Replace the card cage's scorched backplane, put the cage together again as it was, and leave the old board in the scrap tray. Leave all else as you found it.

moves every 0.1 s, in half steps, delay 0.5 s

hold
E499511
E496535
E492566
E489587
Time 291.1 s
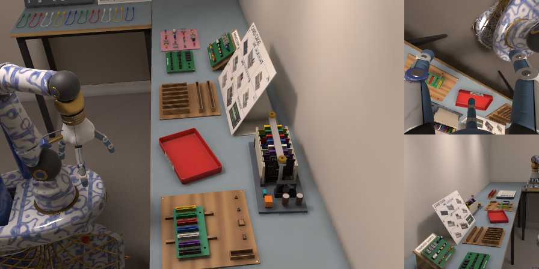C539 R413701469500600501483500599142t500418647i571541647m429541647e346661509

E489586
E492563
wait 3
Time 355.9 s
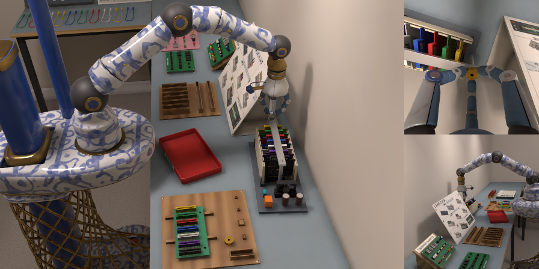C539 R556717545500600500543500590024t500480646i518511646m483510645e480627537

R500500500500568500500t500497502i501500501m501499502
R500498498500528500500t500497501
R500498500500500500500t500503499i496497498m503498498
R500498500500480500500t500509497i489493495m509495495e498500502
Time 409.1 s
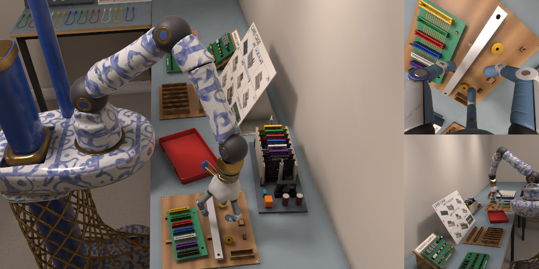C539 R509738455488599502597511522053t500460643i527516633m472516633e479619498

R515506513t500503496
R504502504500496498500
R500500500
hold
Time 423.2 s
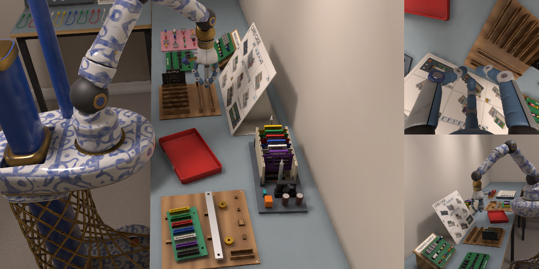C539 R503716591499600497494503600020t500482647i516509646m485509646e453607548

R565496403
R563496403500502500500
R563498403502502500500
R563496403
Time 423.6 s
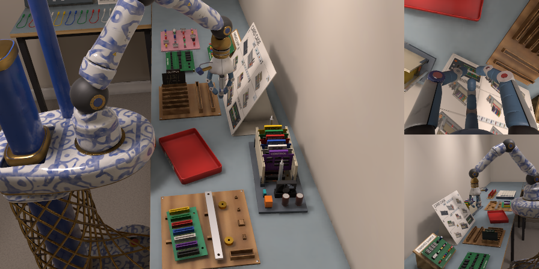C539 R516714571499600497495503600020t500482647i516509646m485509646e458606540

R563498403
R565498403500502498500
R565500403
R563500401500502498500
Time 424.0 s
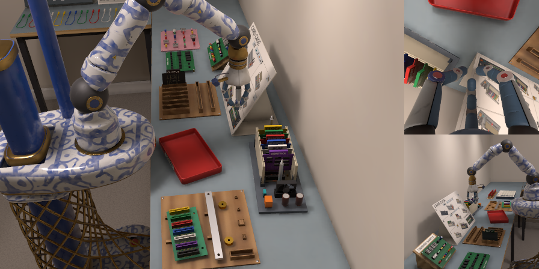C539 R529714551499600498496502600020t500482647i516509646m485509646e465608531

R561502403e540536461
R561504407502502498500e540542461
R551508420
R540514435502502498500
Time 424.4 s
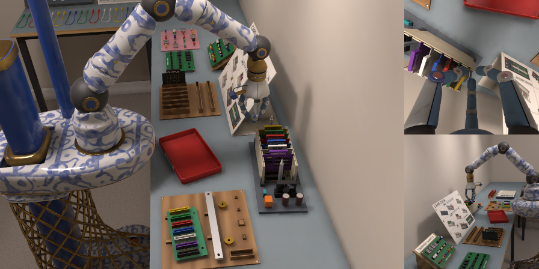C539 R542713530499600499497501600020t500482647i516509646m485509646e473613522

R523516462
R509518487
R502512500
hold
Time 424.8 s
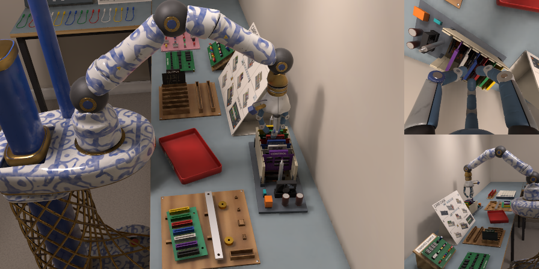C539 R555714511499600500498500600020t500482647i516509646m485509646e481621513

hold
hold
R498512500
R498524500498502500500t500503500i498499500m502499500
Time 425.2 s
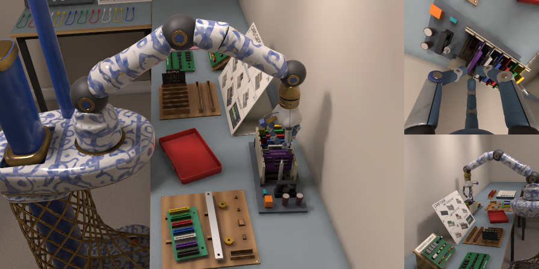C539 R559717504500600501499499600020t500482647i516509646m485509646e484625511

R500530500t500505500i496498500m504498500
R500526502t500505500i496498500
R498516500t500505500i496498500m504498500
Rt500502499i498499499m501499499
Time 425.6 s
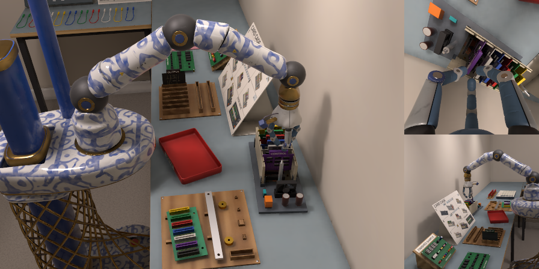C539 R559718504500600501499499600020t500482647i516509646m485509646e484625511

R500500500t500505497i495496497m505496497
Rt500509495i490493494m510493494
R500494500t500510495i490493494m510493494
R500468500t500510495
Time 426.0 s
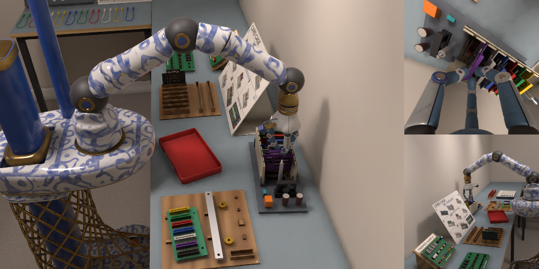C539 R559723504500600500500500600012t500486647i512508647m488508647e485627511

R500438500i494493496m506493496
R500414500t500510495i495493496m505493496
R500404502i493493495m507493495
R491416515
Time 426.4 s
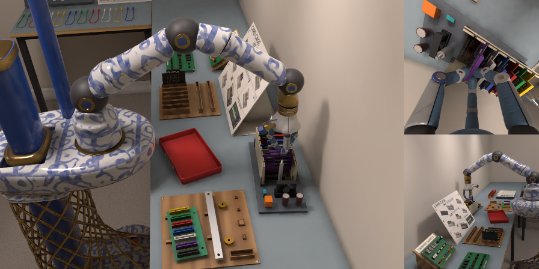C539 R559723504500600500500500600006t500487646i507507645m493507645e485627511

R477436534
R458454561498498502500
R447464580
R440476591498498502500
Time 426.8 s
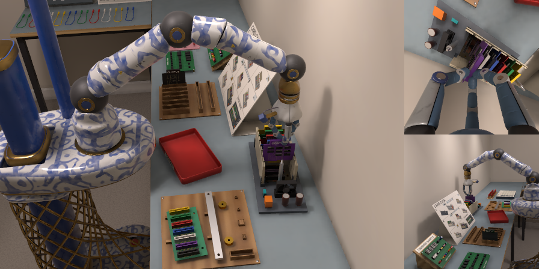C539 R559707504500600500500500600005t500487646i507507645m493507644e481621511

R435482595
R435488595500498500500e450464542
R435492595498498500500
R435496595498498502500
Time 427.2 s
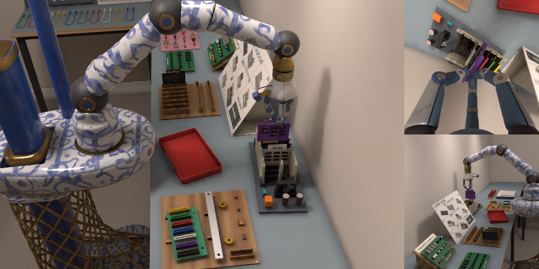C539 R551696515500600499499501600005t500487646i507506644m493506644e473612516

R435498595500498502500
R435498595500498502500
R435500597
R435504597500498502500
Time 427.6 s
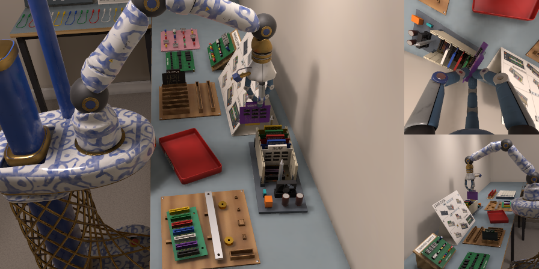C539 R538694535501600498498502600005t500487646i507506644m493506644e462604524

R435506595
R435506593500498500500
R435506595498498500500
R435508595
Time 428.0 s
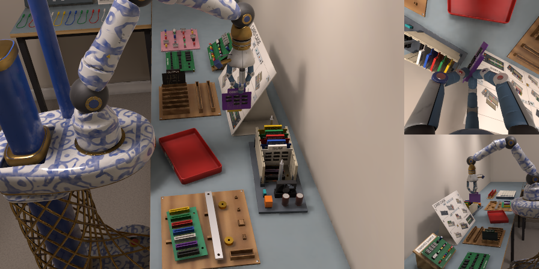C539 R524694555500600497497503600005t500487646i507506644m493506644e454601530

R435512595500498502500
R435514595
R435514595500498502500
R437516595
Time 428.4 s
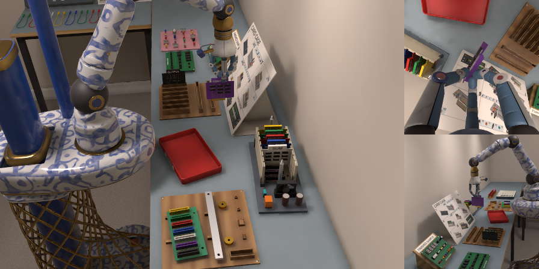C539 R511695575500600496496504600005t500487646i507506644m493506644e449600536

R437518593500498500500
R435520593500498500500
R435522593e483530557
R438526591500498500500
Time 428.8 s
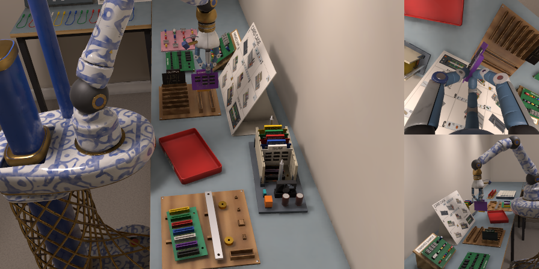C539 R497698595499600495494505600005t500487646i507506644m493506644e447602545

R440532591
R440538589500498500500
R444544583
R456550564500498500500
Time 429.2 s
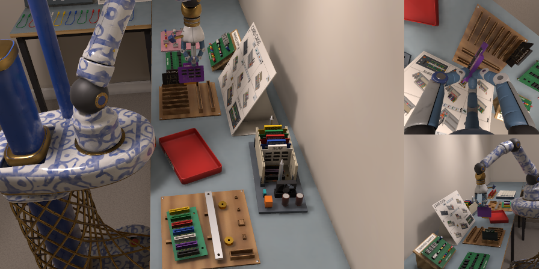C539 R484702614499600494493506600005t500487646i507506644m493506644e444608556

R470554543
R486546521
R495532506
R500514498
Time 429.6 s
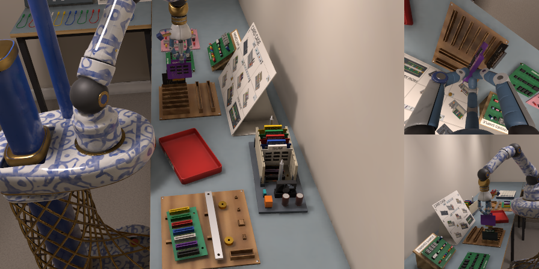C539 R472710633499600493492507599005t500487646i507506644m493506644e441618569

R500504498
R500500500
hold
hold
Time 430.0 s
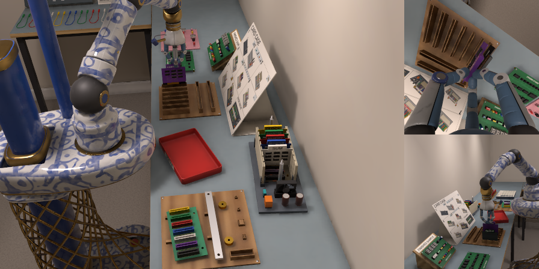C539 R468719639500600493491507599005t500487646i507506644m493506644e441624574

R500504498500498502500
R498508498498498502500
R498512500
R498510500498500502500
R500510500
R502510498
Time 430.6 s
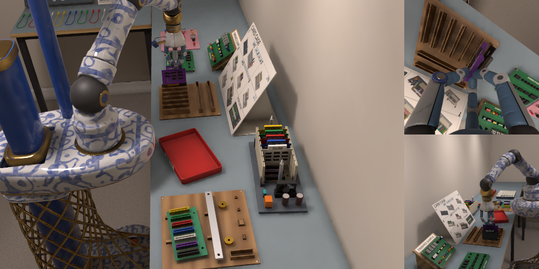C539 R468720639499600493491507599005t500487646i507506644m493506644e441624574

R500512498
R500512498
R500512500
R500510500502498500500
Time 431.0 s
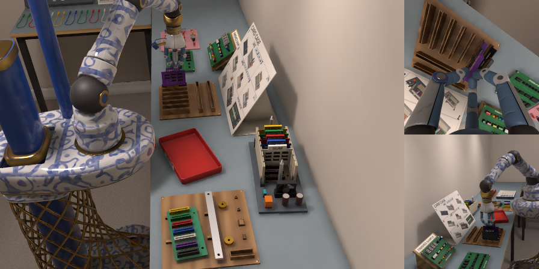C539 R468722639498600492490508599005t500487646i507506644m493506644e442626575

R500510498
R500510498502500500500
R500510498502500500500
R500506498
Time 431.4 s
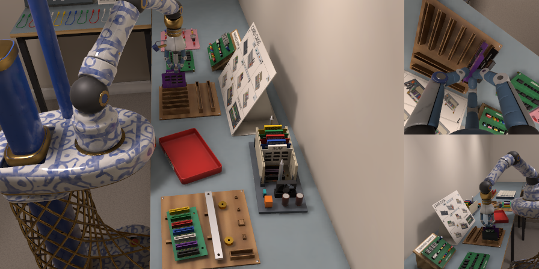C539 R468725638498600492490508599005t500487646i507506644m493506644e442627576

R500502498
hold
hold
R500498500t500506497i496496497m504496497
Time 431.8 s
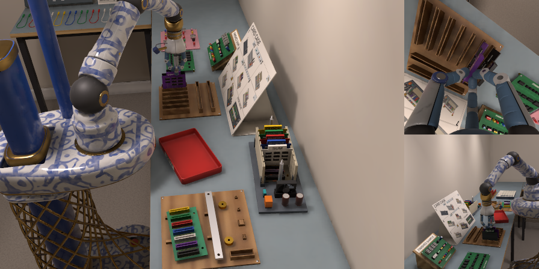C539 R468728638498600493490507599005t500487646i507506644m493506644e443628576

Rt500501500i499499500m501499500
Rt500499500i501500500m499500500
R500498500t500499500i501501500m499501500
Rt500499499i502501499m498501499
Rt500499499i502501500m498501500
Rt500499499
Rt500499500
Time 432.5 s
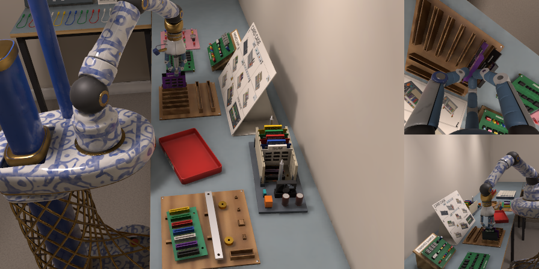C539 R468728638498600493490507599007t500486647i507507645m493507645e443628576

R500496500t500498500i503501501m497501501
R500480500i505501501m496501501
R502464496m495501502
R514464479502502498500i503500501
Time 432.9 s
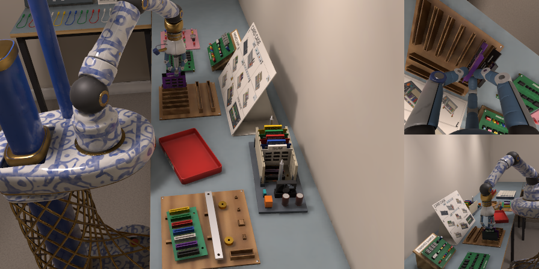C539 R468728638498600493490507599011t500484646i509508644m491508644e443628576

R530474457i502500501
R548480434500502500500t500500501
R558482419500502500500m499500500
R564484409
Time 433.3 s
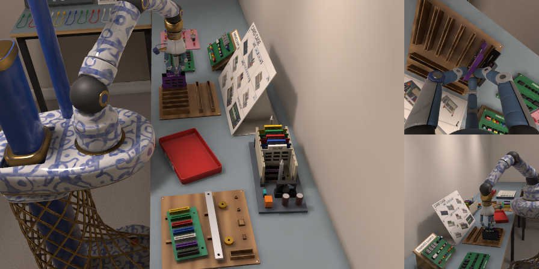C539 R468725638498600493490506599016t500482646i513509645m488509645e442626575

R567486406500502500500
R567488406500502500500e518468451
R567488406500502500500e516472453
R567490406500502500500
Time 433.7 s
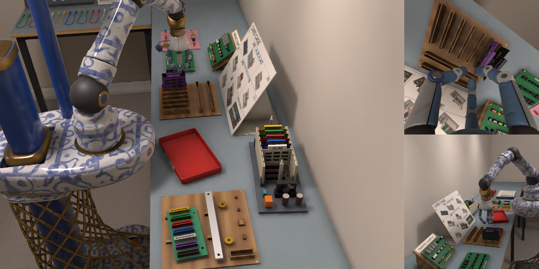C539 R475720628499600494491505599019t500482647i515509646m486509646e445617566

R567490408
R567492408500502500500
R567492406500502498500
R569492406500502498500
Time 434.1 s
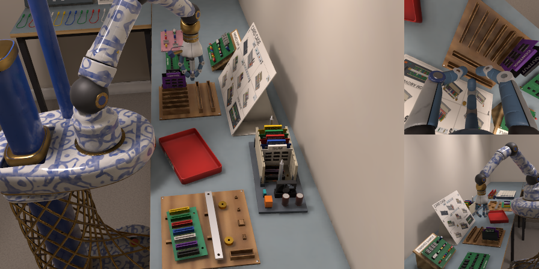C539 R489717609499600496492504600019t500482647i515509646m485509646e450610555

R567494406500502500500
R567494408500502500500
R567494408502502500500
R567494406
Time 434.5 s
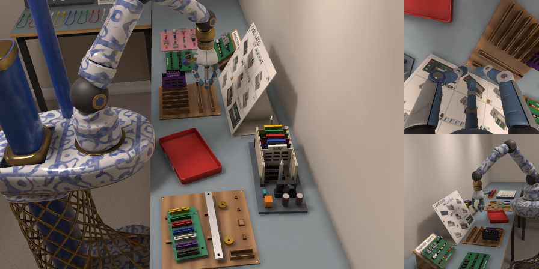C539 R503716589499600496494504600019t500482647i515509646m485509646e455607545

R569496404500502498500
R569496406500502498500
R567496408500502498500e531514469
R567498406e533518469
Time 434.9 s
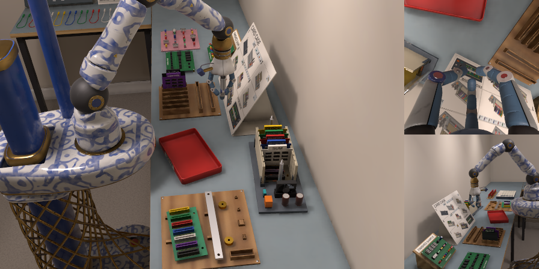C539 R517714569499600497495503600019t500482647i515509646m485509646e460606536

R567498408500502498500e535524465
R569500406e538528461
R569500406502504498500e540532459
R567502408
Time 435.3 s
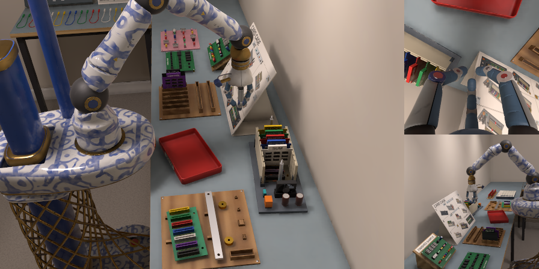C539 R531713549499600498496502600019t500482647i515509646m485509646e467609528

R562506411
R553510426500502498500
R541514443502504498500
R523516468
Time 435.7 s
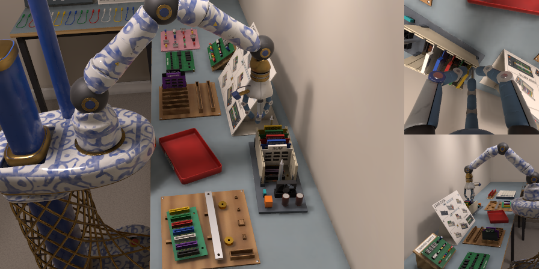C539 R545713530500600499497501600019t500482647i515509646m485509646e475614520

R507518489
hold
hold
hold
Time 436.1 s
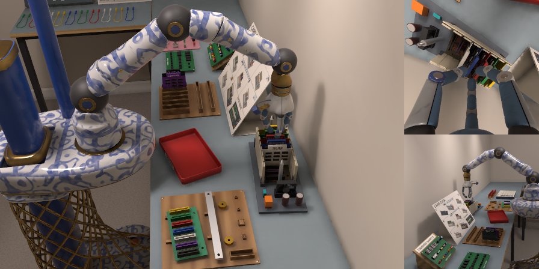C539 R557715513500600500499500600019t500482647i515509646m485509646e483623512

R500500500
R500502500
R500512500
R500524502498498500500t500504499i498499500m502499500
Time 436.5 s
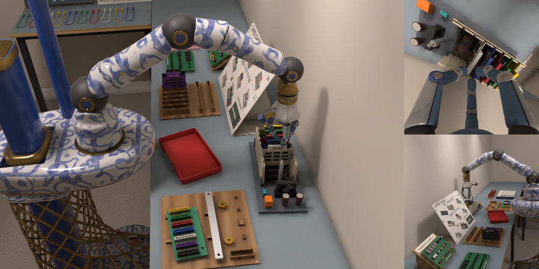C539 R559717510500600501500499600019t500482647i515509646m485509646e484625512

R500528502t500506499i496498500m504497500
R500526500t500505500i496497500
R498516500t500504500i496497500m504497500
Rt500501499i498498499m502498499
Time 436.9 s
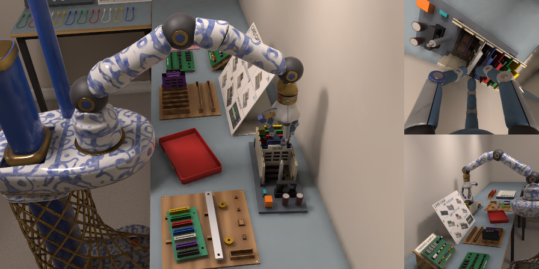C539 R559718510500600500500500600019t500482647i515509646m485509646e484625512

Rt500505497i495496496m506496496
Rt500508496i493494495m508494495
R500496498t500509495i492494495m508494495
R500472500t500510495i493493496m507494496
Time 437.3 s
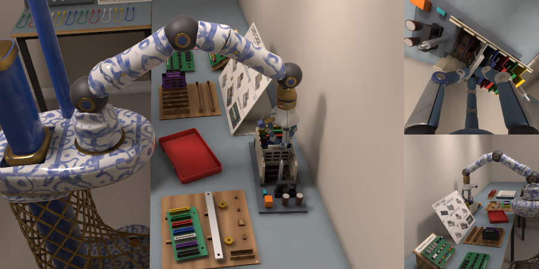C539 R559723510500600500499500600011t500487647i511508647m488508647e485627512

R500442500t500511495m506493496
R500414500
R500398502
R491404515
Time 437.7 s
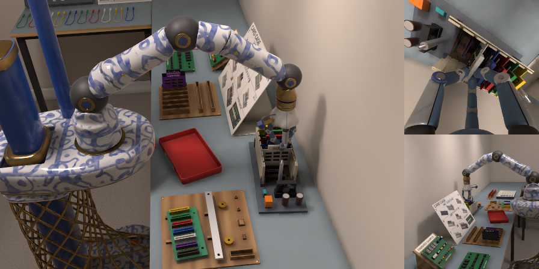C539 R559723510500600500499500600007t500487646i508507645m492507645e485627512

R477420532500498502500t500510495i495492496m504492496
R457438556
R443454575498498502500
R434470586
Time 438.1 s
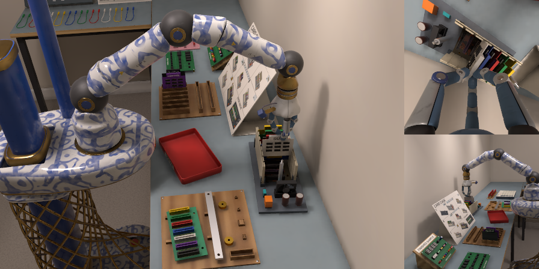C539 R559707510501600500499500600006t500487646i508507645m493506645e481621512

R432482590498498502500i496491496m503492497
R429490592
R429494592500498502500
R429500592500498502500
